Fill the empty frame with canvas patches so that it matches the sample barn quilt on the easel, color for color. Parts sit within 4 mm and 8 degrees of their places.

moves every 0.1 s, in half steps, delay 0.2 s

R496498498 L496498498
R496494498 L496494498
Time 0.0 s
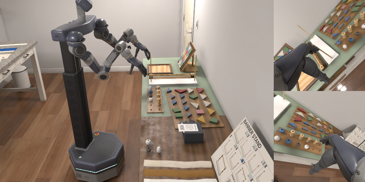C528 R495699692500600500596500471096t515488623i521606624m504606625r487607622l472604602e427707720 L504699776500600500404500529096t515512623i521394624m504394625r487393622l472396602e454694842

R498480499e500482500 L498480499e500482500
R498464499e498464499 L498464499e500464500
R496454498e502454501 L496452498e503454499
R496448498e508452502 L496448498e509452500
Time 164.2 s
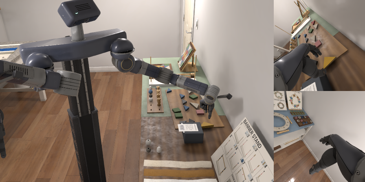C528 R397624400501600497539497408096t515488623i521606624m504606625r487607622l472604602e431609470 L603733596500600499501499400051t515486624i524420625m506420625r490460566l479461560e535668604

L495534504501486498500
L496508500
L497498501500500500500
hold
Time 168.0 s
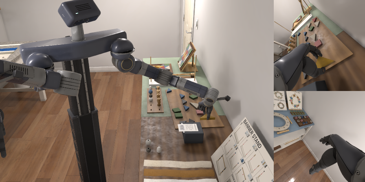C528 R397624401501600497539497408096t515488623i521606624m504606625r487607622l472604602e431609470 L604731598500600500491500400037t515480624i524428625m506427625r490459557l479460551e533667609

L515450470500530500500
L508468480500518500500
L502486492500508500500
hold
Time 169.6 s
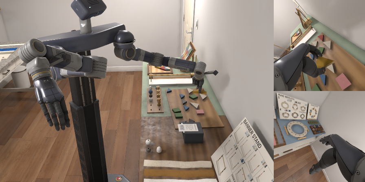C528 R437623437502600496559496419096t515488623i521606624m504606625r487607622l472604602e455609510 L601719669500600500485500401037t515480624i524428625m506427625r490457556l478459551e524661672

B491506511
B494507509
B488516518
B477528531
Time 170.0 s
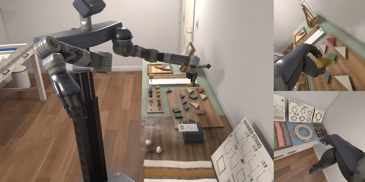C528 R444624442502600497563497422096t515488623i521606624m504606625r487607622l472604602e459610519 L596717683500600501490501400037t515480624i524428625m506427625r490457556l478459551e520661684

B469536541
R499480538 B464541547
B463542549
B466539545
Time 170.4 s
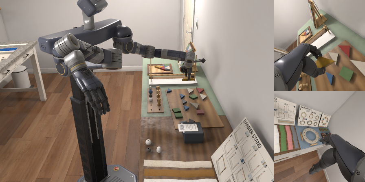C528 R466624467502600498571497430096t515488623i521606624m504606625r487607622l472604602e471609544 L588718724500600501502501400037t515480624i524428625m506427625r490457556l478459551e511661715

B473533537
B481523527
B490511514
B496506508
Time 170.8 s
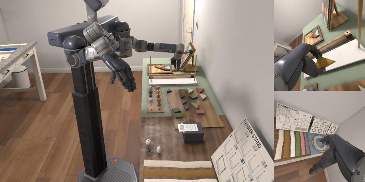C528 R484624493503600497579496439096t515488623i521606624m504606625r487607622l472604602e480610568 L575718762500600500514500401037t515480624i524428625m506427625r490457556l478459551e501661744

B495513513
B489525525
B483537536
B478545544
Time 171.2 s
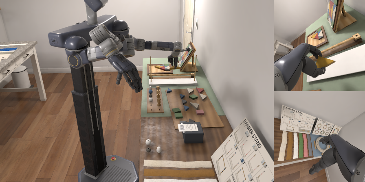C528 R492626498503600499582497443096t515488623i521606624m504606625r487607622l472604602e485610579 L571717772500600502518502402037t515480624i524428625m506427625r490457556l478459551e497661754

B476548547
B477547546
B479543542
B483535535
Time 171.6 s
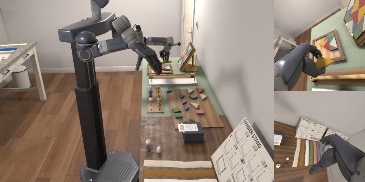C528 R515623539503600498589496455096t515488623i521606624m504606625r487607622l472604602e496609611 L553719820500600500532500405037t515480624i524428625m506427625r490457556l478459551e483661786

B489524525
B495511512
hold
hold
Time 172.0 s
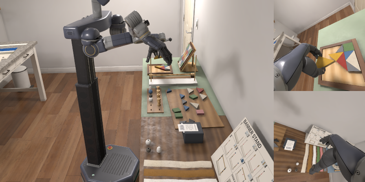C528 R524624557503600498592496462096t515488623i521606624m504606625r487607622l472604602e500610628 L541718841500600500540500408037t515480624i524428625m506427625r490457556l478459551e474661803

hold
hold
hold
hold
